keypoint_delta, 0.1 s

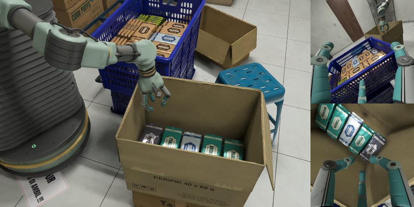R -15 774 736, 16 99 -4, -97 16 15, 41, tips 0 -28 147, 25 15 147, -25 15 147. L -359 578 1329, 80 13 -58, -58 -4 -81, 142, tips 0 82 147, 71 -41 147, -71 -41 147. Camera 1346, -1 73 69, 100 2 0

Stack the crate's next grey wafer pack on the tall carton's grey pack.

R498438519529487496522503489t500500500i500500500m500500500 L500500500500500500500500500
